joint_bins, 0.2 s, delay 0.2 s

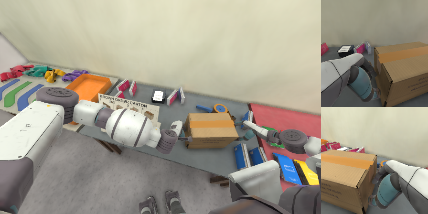R joints 101 119 -135 116 126 -12 -25, 289 -546 115, 13 49 -86, 97 -25 1, 40, tips 21 28 153, 30 88 154, 6 89 154. L joints 83 13 -121 122 7 -65 135, 366 -239 115, -13 -48 -87, -97 24 1, 40, tips 21 -28 153, 30 -88 154, 6 -88 155. Torso joints 556. Base. Head -14 52. Camera 118 -19 770, 60 -15 -78, -25 -97 0

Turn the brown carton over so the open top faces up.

128 128 128 128 128 128 128 85 128 128 128 128 128 128 128 128 128 128 128 128 128 128 128 128 87 128 128 128 128 128 128 128 128 128 128 128 128 128 128 128
